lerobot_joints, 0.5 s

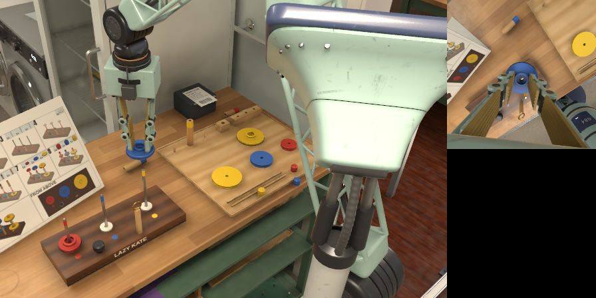R joints -9 20 109 -1 50 54, 681 100 227, 1 -1 -100, -70 -71 0, 33. Torso joints 22. Base. Camera -236 603 1012, 59 -52 -62, -64 -77 4
{"j1.pos": -9.2, "j2.pos": 19.7, "j3.pos": 109.3, "j4.pos": -1.1, "j5.pos": 50.3, "j6.pos": 54.3, "grip.pos": 18, "t1.pos": 21.6, "forward.pos": 0.0, "left.pos": 0.0, "turn_left.pos": 0.0}

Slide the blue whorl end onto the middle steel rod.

{"j1.pos": -17.2, "j2.pos": 17.0, "j3.pos": 111.3, "j4.pos": 0.0, "j5.pos": 51.8, "j6.pos": 61.5, "grip.pos": 0, "t1.pos": 21.5, "forward.pos": 0.0, "left.pos": 0.0, "turn_left.pos": 0.0}
